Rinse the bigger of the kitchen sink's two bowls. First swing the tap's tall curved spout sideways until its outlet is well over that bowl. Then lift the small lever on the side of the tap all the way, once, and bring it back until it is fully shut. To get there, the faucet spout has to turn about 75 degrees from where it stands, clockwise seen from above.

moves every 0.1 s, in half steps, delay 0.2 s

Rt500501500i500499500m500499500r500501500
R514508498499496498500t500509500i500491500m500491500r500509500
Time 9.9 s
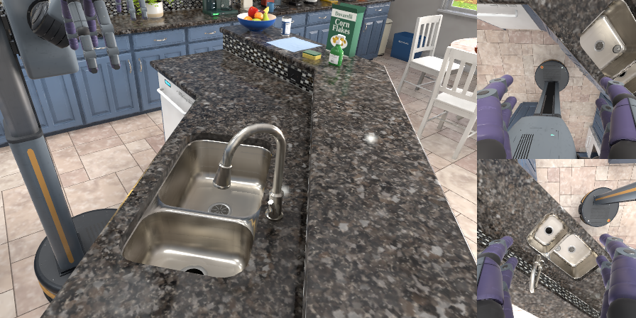C534 R426556436500600500446500584152t522413676i522587676m478587676r478413676e417498543 L401569607500600500554500416151t522588676i522412676m478412676r478588676e341521693

R537522495498490496500t500512500i500488500m500488500r500512500
R560536492495486493500t500511500i500489500m500489500r500511500
R578546489494482492500t500508499i500490499m500490499r500510499
R589552489494478492500t500505500i500489500m500489500r500511500
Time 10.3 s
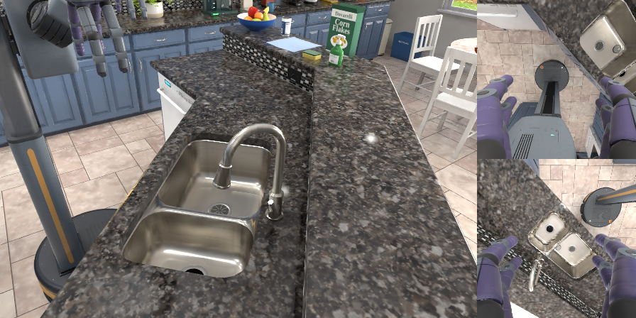C534 R431559435502600499442502581136t522423676i522577676m478577676r478423676e417499543 L401569607501600500554500416151t522588676i522412676m478412676r478588676e341521693

R590554488492476490500t500505500i500489500m500489500r500511500
R588554487491478489500t500506500i500488500m500488500r500512500
R587552490493478488500t500508500i500489500m500489500r500511500
R589552489493476488500t500508500i500489500m500489500r500511500
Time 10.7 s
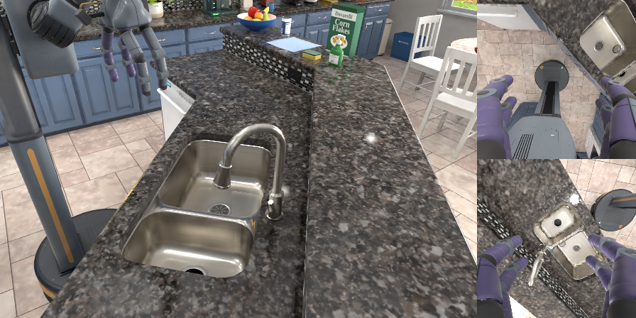C534 R451571432508600495429509570116t522430676i522565676m478565676r478435676e420501541 L401569607500600500554500416151t522588676i522412676m478412676r478588676e341521693

R590554486493478488500t500508500i500488500m500488500r500512500
R590554486494478490500t500509500i500488500m500488500r500512500
R590554486492478490500t500509500i500488500m500488500r500512500
R588554487491478489500t500509500i500488500m500488500r500512500
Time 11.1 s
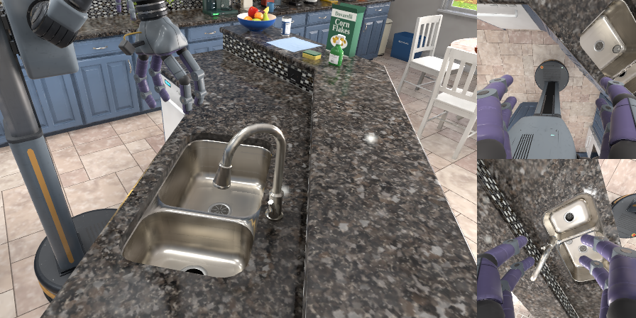C534 R471583430517598493420518557092t522440676i522551676m478551676r478449676e423503536 L401569607501600500554500416151t522588676i522412676m478412676r478588676e341521693

R589552489493476488500t500509500i500488500m500488500r500512500
R589552489493476488500t500511500i500488500m500488500r500512500
R588552487493478488500t500512500i500490500m500490500r500510500
R590554486493478488500t500512500i500494500m500494500r500506500
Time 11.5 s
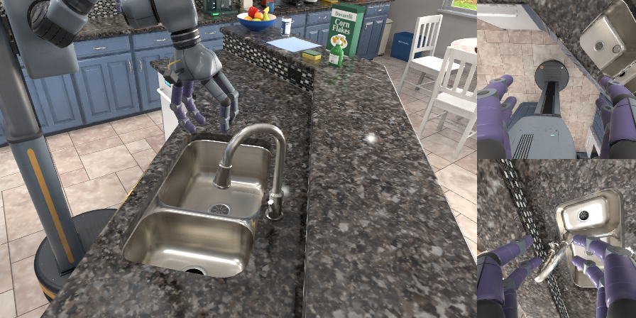C534 R491595427525597492412526540067t522451676i522537676m478537676r478463676e427507528 L401569607501600500554500416151t522588676i522412676m478412676r478588676e341521693

R590554486493478488500t500512500i500496500m500496500r500504500
R578546489494480490500t500501499i500497499m500497499r500503499
R560534492494486492500t500509498i500485496m500485496r500515496
R533518495497492493500t500504500i500499500m500499500r500501500
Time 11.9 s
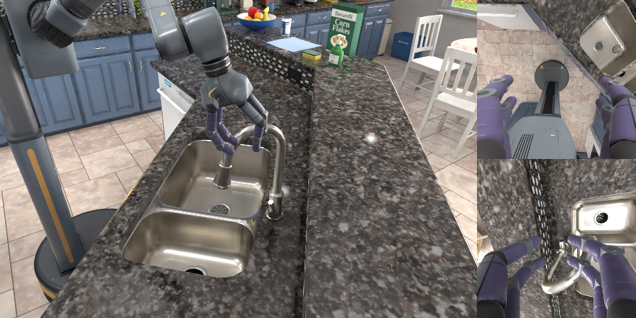C534 R511607425533594493409533524044t522466676i522529676m478529676r478471676e431514518 L401569607501600500554500416151t522588676i522412676m478412676r478588676e341521693

R511506500498496494500t500504501i500502501m500502501r500498501
Rt500500501i500503501m500503501r500497501
Rt500501501i500504501m500504501r500496501
Rt500502500
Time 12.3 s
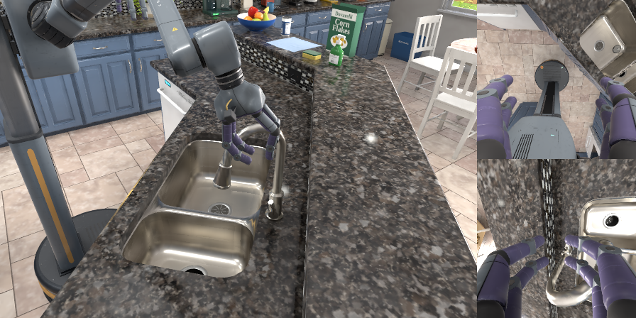C534 R518611424537593493409537518037t522470676i522526676m478526676r478474676e433518513 L401569606500600500554500416151t522588676i522412676m478412676r478588676e341521693

R494500507
R486498519
R481496527e488476522
R479496533e488476522
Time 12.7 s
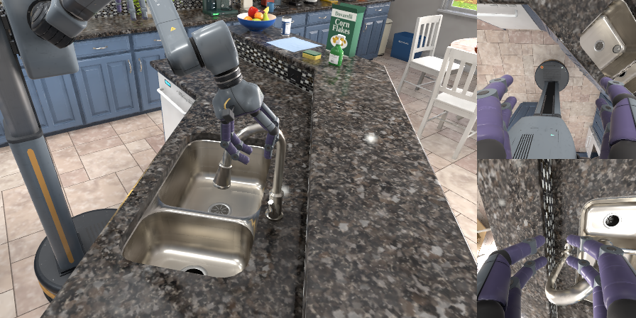C534 R517610425537593493409538518038t522471676i522528676m478528676r478472676e433517514 L401569606500600500554500416151t522588676i522412676m478412676r478588676e341521693

R476498540e487474531
R469500545e484470539
R467500557e479468548
R467502570e476466556
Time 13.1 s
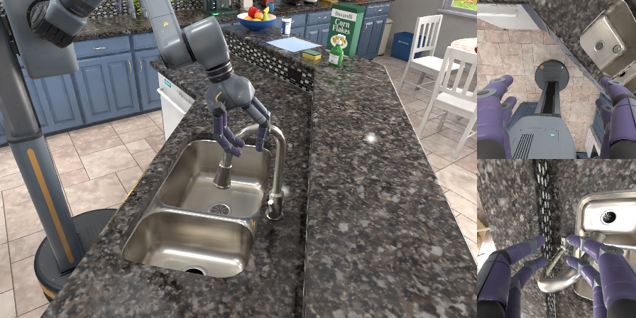C534 R512610433537592492409538518038t522472676i522528676m478528676r478472676e430512520 L401569607500600500554500416151t522588676i522412676m478412676r478588676e341521693

R473500581m500502500e475470560
R481498584m500503500e477476559
R491500577e481484553
R498500564e486490545
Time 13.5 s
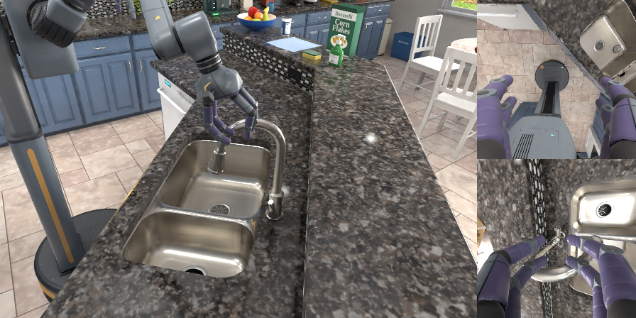C534 R505610448538592492409538518038t522472676i522528676m478527676r478472676e424504532 L401569606500600500554500416151t522588676i522412676m478412676r478588676e341521693

R505500554e489496537
R510502550e492498534
R511502547501500502500m500500501e494500528
R513500542m500499500
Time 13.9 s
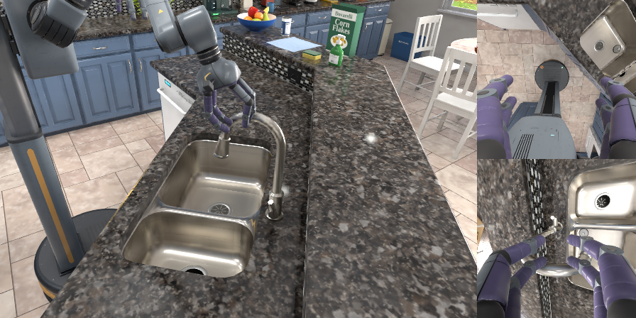C534 R505610462537592492409538518038t522472676i522528676m478529676r478471676e420501542 L401569606500600500554500416151t522588676i522412676m478412676r478588676e341521693

R512500534m500499500r500501499
R510500524
R507500512
hold
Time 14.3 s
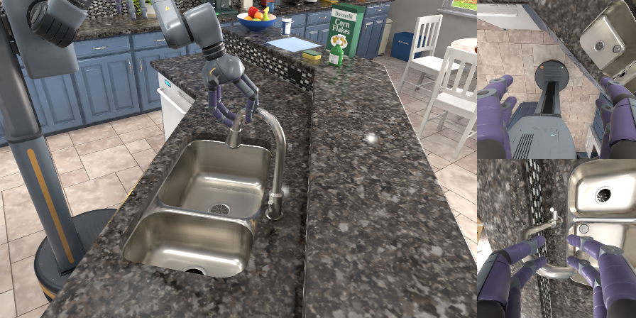C534 R507610470537593492409538519038t522472676i522528676m478529676r478472676e419501548 L401569607500600500554500416151t522588676i522412676m478412676r478588676e341521693

Rr500498501
R500500500
hold
R495502487r500497501
R484508466499500498500
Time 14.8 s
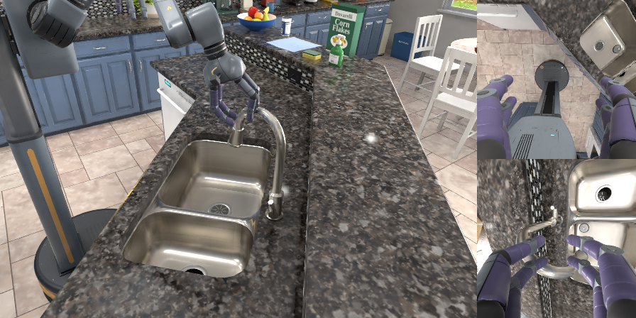C534 R508610471537593492409537518038t522472676i522528676m478529676r478473675e419502549 L401569607500600500554500416151t522588676i522412676m478412676r478588676e341521693

R481524443500500494500r500499500
R486546426499500492500
R498566423499500492500r500501500
R513578434499500492500
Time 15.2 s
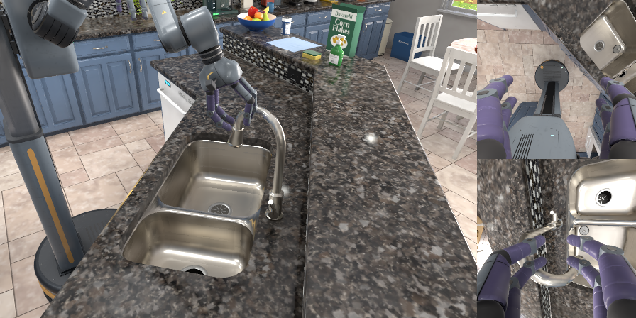C534 R506612464539592492410539518038t522472676i522528676m478529676r478471676e419501543 L401569607500600500554500416151t522588676i522412676m478412676r478588676e341521693

R528584447497500493500
R534588458497500493500
R538588467497502493500
R542588472496502491500
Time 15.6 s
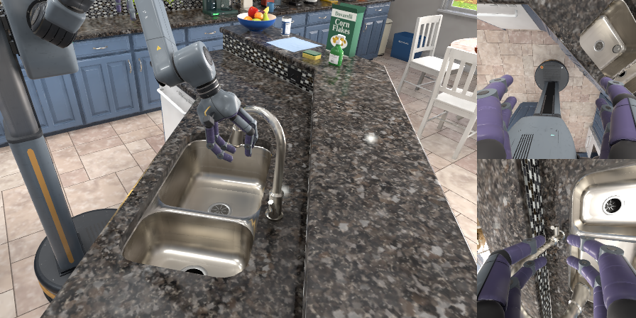C534 R508629449543590492412544518038t522472676i522528676m478529676r478471676e425506524 L401569606501600500554500416151t522588676i522412676m478412676r478588676e341521693

R546588476496500491500
R549590482496500491500
R545576488496502491500
R534556494
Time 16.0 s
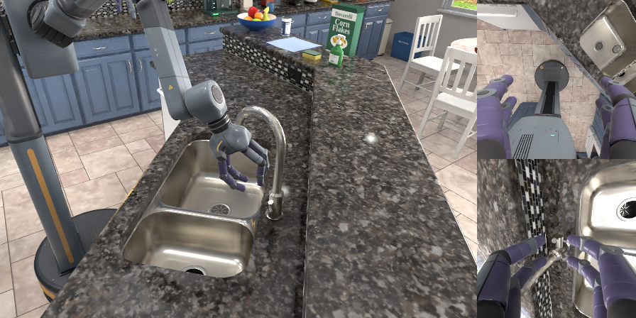C534 R518649442548587491414549517038t522472676i522528676m478529676r478471676e431518508 L401569607501600500554499416151t522588676i522412676m478412676r478588676e341521693

R522532500498500496500
R509510501498500496500
hold
hold
